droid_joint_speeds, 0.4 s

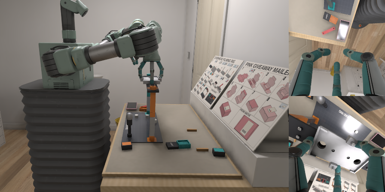R joints 104 16 -81 101 -117 123 134, 434 -13 277, 0 0 -100, -1 100 0, 105, tips 0 -72 147, 47 30 147, -46 30 147. L joints 137 68 -109 118 -111 131 -136, 355 360 323, 0 0 -100, -74 -67 0, 40, tips 0 28 146, 24 -14 146, -24 -14 146. Torso joints 425. Base. Camera 391 -1045 455, 1 97 -25, 100 -1 1

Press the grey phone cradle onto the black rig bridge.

[-0.04, 0.00, -0.01, 0.02, -0.02, -0.02, 0.03, 0.38, 0.000, 0.066, -0.009, -0.074, -0.042, -0.046, 0.070, -0.043, -0.045, 0.00, 0.00, 0.00, 0.00, 0.00, 0.00, 0.00, 0.72, 0.000, 0.000, 0.000, 0.000, 0.000, 0.000, 0.000, 0.000, 0.000, 0.000, 0.000, 0.000, 0.000]
